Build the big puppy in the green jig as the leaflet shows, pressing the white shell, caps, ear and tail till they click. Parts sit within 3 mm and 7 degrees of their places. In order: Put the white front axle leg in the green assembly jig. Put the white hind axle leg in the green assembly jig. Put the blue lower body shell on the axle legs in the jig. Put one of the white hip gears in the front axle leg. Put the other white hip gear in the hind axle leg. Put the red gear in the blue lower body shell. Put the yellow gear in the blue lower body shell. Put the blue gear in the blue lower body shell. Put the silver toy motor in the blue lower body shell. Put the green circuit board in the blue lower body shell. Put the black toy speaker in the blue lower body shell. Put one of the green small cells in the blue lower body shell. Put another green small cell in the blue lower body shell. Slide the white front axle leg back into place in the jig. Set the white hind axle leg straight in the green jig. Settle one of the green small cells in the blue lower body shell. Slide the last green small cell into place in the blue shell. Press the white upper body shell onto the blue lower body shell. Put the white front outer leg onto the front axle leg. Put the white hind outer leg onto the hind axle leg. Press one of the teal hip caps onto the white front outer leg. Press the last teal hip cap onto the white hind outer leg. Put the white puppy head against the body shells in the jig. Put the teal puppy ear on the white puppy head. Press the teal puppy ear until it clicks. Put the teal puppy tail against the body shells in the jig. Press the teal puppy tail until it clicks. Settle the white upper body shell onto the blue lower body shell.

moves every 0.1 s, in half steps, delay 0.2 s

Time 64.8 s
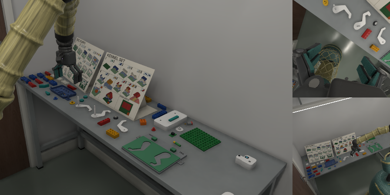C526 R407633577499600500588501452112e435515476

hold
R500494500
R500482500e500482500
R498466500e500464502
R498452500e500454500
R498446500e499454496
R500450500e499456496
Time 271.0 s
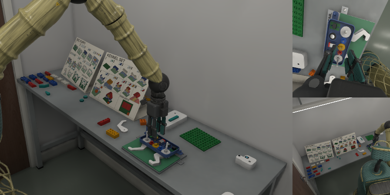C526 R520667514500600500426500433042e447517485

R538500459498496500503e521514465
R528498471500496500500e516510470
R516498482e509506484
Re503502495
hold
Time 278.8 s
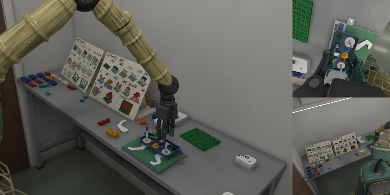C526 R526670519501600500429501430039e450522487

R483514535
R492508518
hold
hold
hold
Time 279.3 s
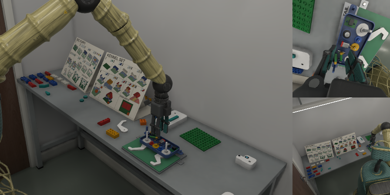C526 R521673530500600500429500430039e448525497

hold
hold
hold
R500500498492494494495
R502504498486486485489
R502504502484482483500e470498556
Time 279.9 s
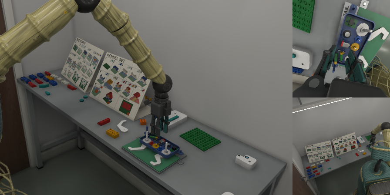C526 R521673530500600500429500430039e448525496

R502504502484482483494
R503506497485482481500
R502506498485482481496
R500502500488482482500
R500502500490486484500
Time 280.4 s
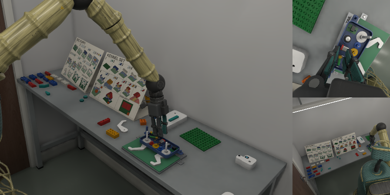C526 R522675529516598488440500420022e440525511

R502502500493492489500
hold
hold
hold
hold
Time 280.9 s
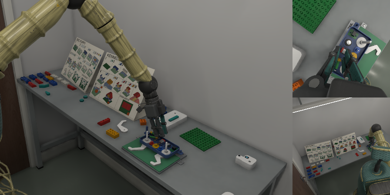C526 R522676529528594483449500414017e433526522

hold
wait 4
R500500498
hold
R500500500
hold
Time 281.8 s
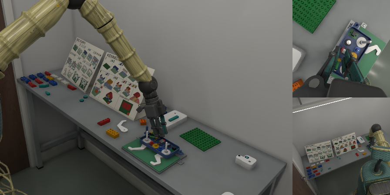C526 R522676529528594483449500414017e433526522

hold
R500502500500500500497
R498506502500500502500
R498510502
R500512500
R500512500
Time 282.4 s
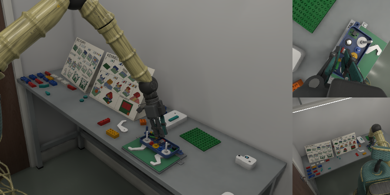C526 R522677529527595483449500414014e434527522

R500510500
R500510500
R498508500
hold
hold
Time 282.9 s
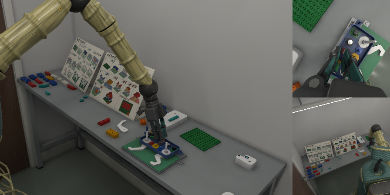C526 R522680529527595483449500414014e435529523

R500500500
hold
R500500500500498500486
hold
hold
hold
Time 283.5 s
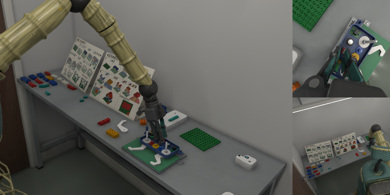C526 R522680529527595484450500414010e435529523

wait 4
R500498500
R500494500
R498494498500508500500
R495496495500518500500
R492498494500526500500
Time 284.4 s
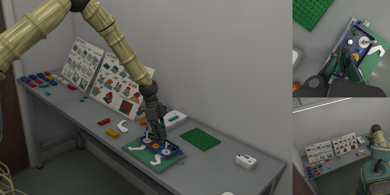C526 R522680529527595483449500414009e435529523

R490498494500528500500
R490500492500528500500
R491502496500520500500
R496504499
R500504498
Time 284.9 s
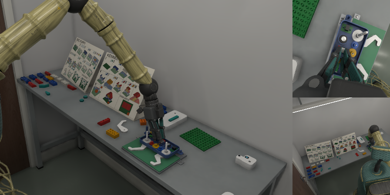C526 R520679527523595478430500429009e432530527

hold
R500500500
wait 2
R500500500500500500510
R500500500500500500505
hold
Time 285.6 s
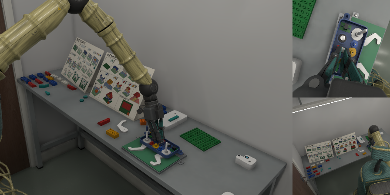C526 R519680527522595477429500430009e432531528

hold
hold
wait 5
R498484502
R497474507500496502503
R493478522510488510500
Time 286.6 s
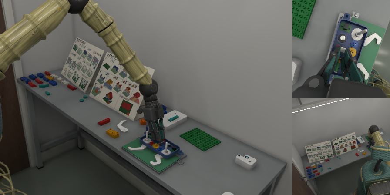C526 R519679528522595477429500430014e431530528

R489492535518480518503e552470404
R489498541522474524500e567482389
R489502541520474526500
R491506533515482519500
R494510520508490510500
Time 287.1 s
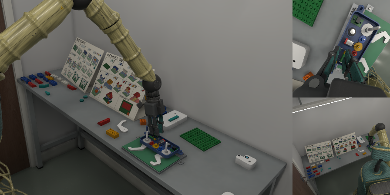C526 R517676535511599492441500419020e440525512

hold
R498502502
hold
hold
R500500500
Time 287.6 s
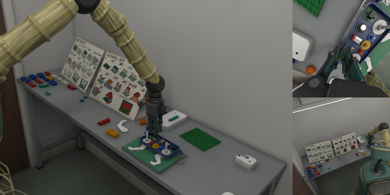C526 R516678539504600498447501415020e447527503

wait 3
R500502500
R500506500
R500510500498500498500
R500510500
R500506500
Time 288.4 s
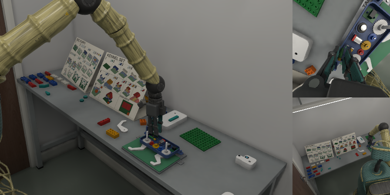C526 R517679538505600498447501415020e447527502

R500502500
hold
hold
hold
hold
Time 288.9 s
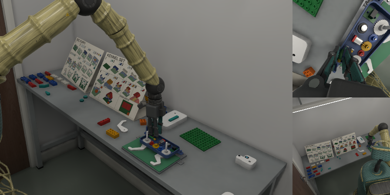C526 R517680538505600497447500415020e447528504

R500500500500500500480
hold
hold
hold
hold
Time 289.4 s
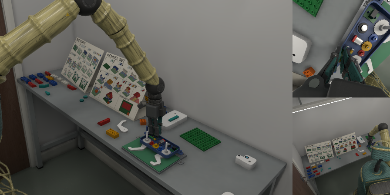C526 R517680538505600497447500415009e447528504

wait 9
R500496500
R500492500
R500490498500504498500
R501492494497516497500
R502496491497524495500
R504498489494526493500
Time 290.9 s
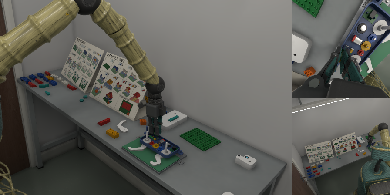C526 R517679538505600497446500416009e446527504

R504500489495526495500
R503504493497518497500
R502508498
R500506498
R500502500500500500500
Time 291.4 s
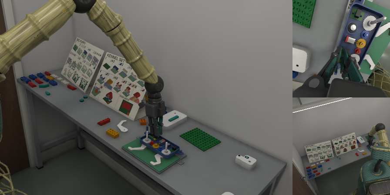C526 R517679536508599492429500430009e442528512

hold
hold
hold
R500500500500500500510
R498498500500500500505
hold
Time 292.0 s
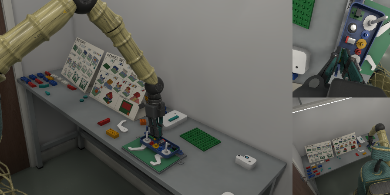C526 R518680536509599492429500430009e442528512

R500500500
hold
hold
hold
hold
hold
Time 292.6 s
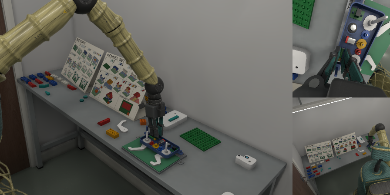C526 R518680536509599492429500430014e442528512

hold
R500480500
R500462500500500500517
R502450500503500503500
R506450499506500507536
R512452499508500508500
R510456500508500510511
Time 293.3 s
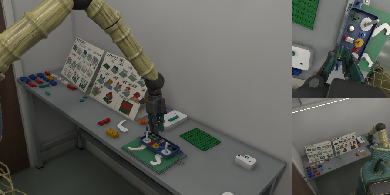C526 R518673536508599493429500430030e440524510

R506464501508500508500
R504474501505500505500
R504486501503500503500
hold
hold
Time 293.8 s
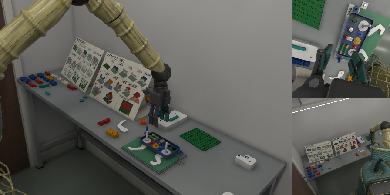C526 R520662535501600499429500430060e442519499

hold
hold
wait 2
R509506523500524500507e501514522
R521512549500548500515e499532551
R527516564500558500500
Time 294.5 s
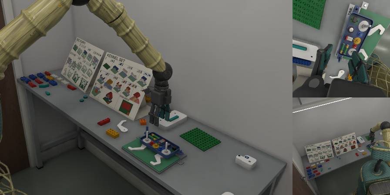C526 R521662536500600500427500432061e443520500

R527516568500562498508
R529514565500564498500
R529514565500566498508
R529516567500566498500
R529516567502564498509
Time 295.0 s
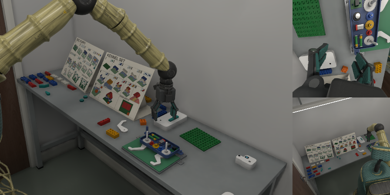C526 R528666551500600500403499477083e441531516

R529516567502564498500
R529514565500564498508
R529516565500562498500
R527516564502560498504
R522512551502550498500
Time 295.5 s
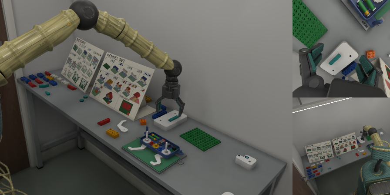C526 R535670570499600499408500538108e440549533

R519508537502538498500
R509504521502520498500
hold
hold
hold
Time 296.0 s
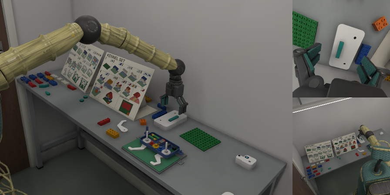C526 R541673582500600500431500572112e441563539

hold
hold
hold
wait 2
R502504500500500500474
R504508499500500500460
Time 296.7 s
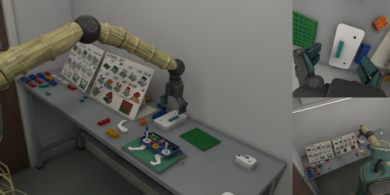C526 R541673582500600500430500572112e441562539

R506512499500500500460
R504512499500500500460
R502510500500500500460
R502510500500500500468
R504518499
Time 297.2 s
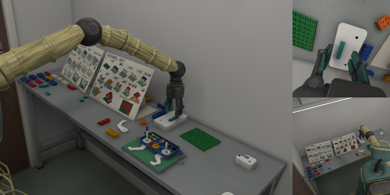C526 R542676582500600500430500572046e442565539

R504526499
R502530500
R500530500
R500518500
hold
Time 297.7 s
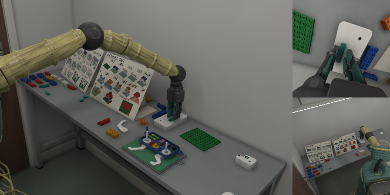C526 R542682582500600500430500572026e444569538

hold
R498498498500498500482
hold
R500500500
hold
